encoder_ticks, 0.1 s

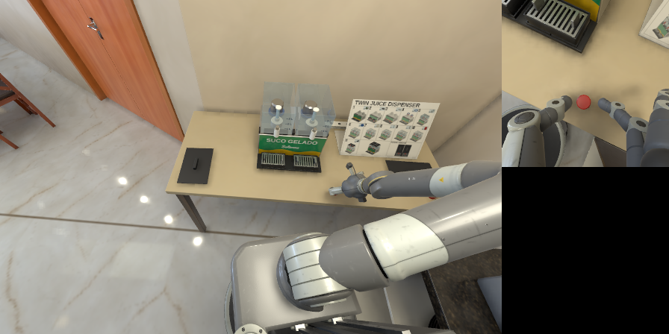R joints 89 54 34 123 34 0 -23, 417 -337 65, 47 4 -88, 17 -98 4, 46, tips 0 -36 175, 30 123 159, 0 33 178, -30 125 157. Torso joints 823. Base. Camera 11 147 920, 56 -8 -82, -15 -99 0
3057,2659,2438,3452,2434,2045,1787,46,0,-36,175,30,123,159,0,33,178,-30,125,157,823,0,0,2048

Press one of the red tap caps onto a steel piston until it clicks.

3062,2700,2440,3440,2427,2019,1785,46,0,-36,175,30,125,156,0,33,178,-30,125,157,823,0,0,2048
